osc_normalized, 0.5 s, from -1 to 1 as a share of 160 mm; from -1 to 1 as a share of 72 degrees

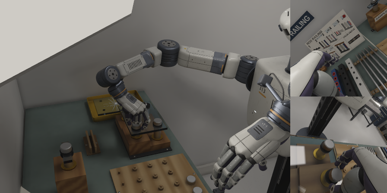R 549 -218 924, 0 1 -100, -79 62 0, 43, tips 15 18 124, 24 75 125, 6 76 125, -10 40 66, -21 39 59. L 460 306 1135, 0 0 -100, -100 0 0, 96, tips 15 12 123, 21 -106 124, 4 -106 125, -13 -107 122, -28 -104 102. Base. Camera 798 692 1596, -26 -83 -50, -96 30 0

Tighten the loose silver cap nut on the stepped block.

[0.001, -0.002, 0.000, -0.004, 0.001, 0.589, 0.36, -0.001, 0.031, 0.000, 0.001, -0.046, 0.002, 0.000, -0.056, 0.001, 0.000, 0.000, 0.000, 0.000, 0.000, 0.000, 0.000, 0.000, 0.000, 0.000, 0.000, 0.000, -1.00, 0.000, 0.000, 0.000, 0.000, 0.000, 0.000, 0.000, 0.000, 0.000, 0.000, 0.000, 0.000, 0.000, 0.000, 0.000, 0.000, 0.000, 0.000]
